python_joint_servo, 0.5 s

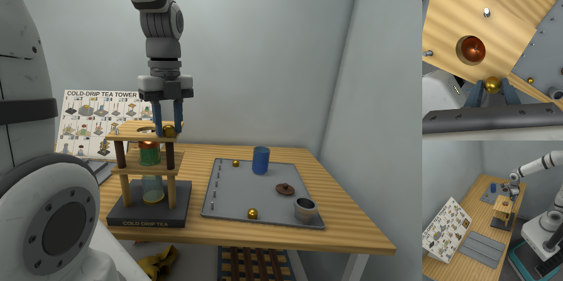R joints -30 0 130 0 50 -44, 357 171 253, 0 0 -100, 96 -27 0, 36. Torso joints 496. Base. Camera 67 -223 414, 69 62 -37, 67 -74 2
arm.servo_j([-0.524, -0.006, 2.276, -0.004, 0.872, -0.768])
arm.gripper.move(0.036)
torso.move(0.496)
base.move(0.000, 0.000, 0.000)

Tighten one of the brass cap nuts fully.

arm.servo_j([-0.523, -0.006, 2.276, -0.003, 0.871, -0.769])
arm.gripper.move(0.000)
